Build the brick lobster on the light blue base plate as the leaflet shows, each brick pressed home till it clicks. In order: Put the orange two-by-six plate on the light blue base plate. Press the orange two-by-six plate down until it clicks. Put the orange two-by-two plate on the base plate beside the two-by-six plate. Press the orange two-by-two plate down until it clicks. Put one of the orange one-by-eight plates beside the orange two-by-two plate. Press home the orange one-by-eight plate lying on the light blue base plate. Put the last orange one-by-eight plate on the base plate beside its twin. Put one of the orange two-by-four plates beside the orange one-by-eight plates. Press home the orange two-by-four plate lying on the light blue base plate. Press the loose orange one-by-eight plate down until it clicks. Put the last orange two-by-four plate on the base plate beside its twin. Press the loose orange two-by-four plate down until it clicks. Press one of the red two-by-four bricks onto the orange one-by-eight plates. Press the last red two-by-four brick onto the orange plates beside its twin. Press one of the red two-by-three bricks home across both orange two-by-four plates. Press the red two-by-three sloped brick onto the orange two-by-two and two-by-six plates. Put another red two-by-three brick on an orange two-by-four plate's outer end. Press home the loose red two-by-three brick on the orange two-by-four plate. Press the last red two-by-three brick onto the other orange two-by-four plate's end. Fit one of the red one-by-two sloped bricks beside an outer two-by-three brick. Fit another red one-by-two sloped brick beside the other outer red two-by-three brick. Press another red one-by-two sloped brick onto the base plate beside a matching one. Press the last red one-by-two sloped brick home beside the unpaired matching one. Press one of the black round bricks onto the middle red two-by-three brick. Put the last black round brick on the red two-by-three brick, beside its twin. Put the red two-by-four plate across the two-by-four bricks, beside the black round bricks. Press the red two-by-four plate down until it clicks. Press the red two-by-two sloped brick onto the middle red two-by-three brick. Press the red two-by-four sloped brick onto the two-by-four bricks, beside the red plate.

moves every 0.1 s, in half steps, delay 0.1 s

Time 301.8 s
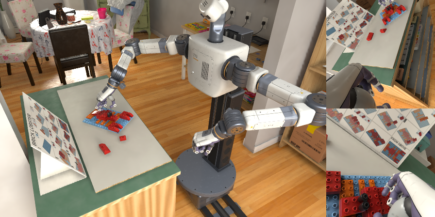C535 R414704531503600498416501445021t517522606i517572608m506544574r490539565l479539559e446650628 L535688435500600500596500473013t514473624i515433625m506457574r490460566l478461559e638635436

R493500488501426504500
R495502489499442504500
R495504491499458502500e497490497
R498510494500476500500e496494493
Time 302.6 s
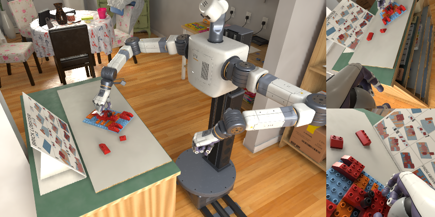C535 R412707528500600500459500409021t517522606i517572608m506544574r490540566l479539560e446648629 L535688435500600500596500473013t514473624i515433625m506457574r490460566l478461559e638635436

R500522500
R502530499
R500536500t500500501i500501501
R501540502
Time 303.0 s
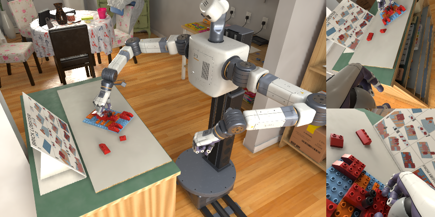C535 R412709528499600499458499409020t516522605i517571606m506544574r490540566l479539560e446649629 L535688435499600500596501472013t514473624i515433625m506457574r490460566l478461559e638635436

R501546502i500502502
R500546500505500497500t501499503
R498542501507500496500i499502502
R498530501503500497500
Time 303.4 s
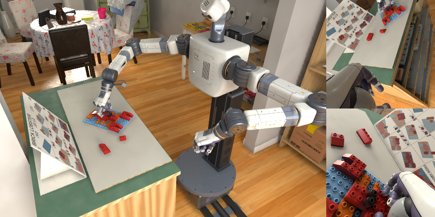C535 R412709528499600500458500409020t516523604i517571606m506544574r490540566l479539560e446650628 L536688435499600500596501472013t514473624i515433625m506457574r490460566l478461559e638635436

R499516502499500498500i499503503
R499502502t502498504
R499490502i499504503
R499490502
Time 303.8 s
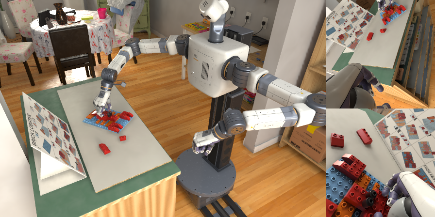C535 R412708528500600501459501409020t517522607i517572608m506544574r490540566l479539560e446650628 L535689435500600500596500473013t514473624i515433625m506457574r490460566l478461559e638635436

R501494502498500501500t500499500
Rt499500498i500498498
Rt499501498
R499496498 L496502501t501507500i500494500
